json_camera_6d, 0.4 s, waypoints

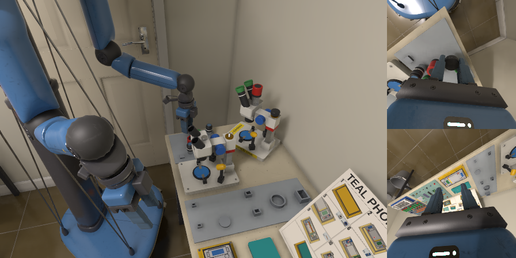R -99 181 563, 33 75 58, 14 -64 75, 44. L -28 -6 1152, 2 76 65, 46 -58 67, 32. Base. Camera 801, -1 -76 -65
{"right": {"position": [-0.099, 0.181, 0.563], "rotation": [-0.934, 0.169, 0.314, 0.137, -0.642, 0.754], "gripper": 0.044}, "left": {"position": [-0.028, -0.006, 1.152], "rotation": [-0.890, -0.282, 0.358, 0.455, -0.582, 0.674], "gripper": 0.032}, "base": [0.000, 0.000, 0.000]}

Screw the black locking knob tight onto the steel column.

{"right": {"position": [-0.099, 0.181, 0.563], "rotation": [-0.934, 0.169, 0.314, 0.137, -0.642, 0.754], "gripper": 0.044}, "left": {"position": [-0.002, -0.069, 1.099], "rotation": [-0.996, -0.046, 0.078, 0.089, -0.650, 0.755], "gripper": 0.000}, "base": [0.000, 0.000, 0.000]}
